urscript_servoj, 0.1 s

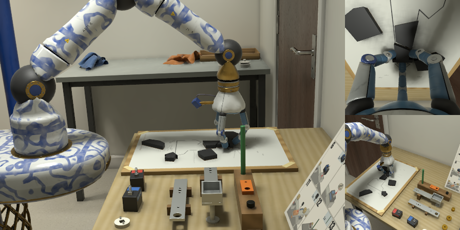R joints -26 43 -22 89 20 52 -64, 567 106 19, -1 2 -100, 47 88 1, 28, tips 0 -24 147, 21 12 146, -15 8 144. Torso joints 474. Base. Camera 495 -1090 454, -7 96 -28, 100 6 -5
servoj([-0.4549, 0.7507, -0.3753, 1.5556, 0.3443, 0.9089, -1.1249])
rq_move(205)
set_thumb([0.000, -0.024, 0.147])
set_index([0.021, 0.012, 0.146])
set_middle([-0.015, 0.008, 0.144])
set_torso([0.474])
set_base([0.000, 0.000, 0.0000])

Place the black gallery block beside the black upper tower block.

servoj([-0.4564, 0.7528, -0.3721, 1.5632, 0.3464, 0.8981, -1.1253])
rq_move(232)
set_thumb([0.000, -0.015, 0.142])
set_index([0.013, 0.001, 0.141])
set_middle([-0.013, 0.007, 0.144])
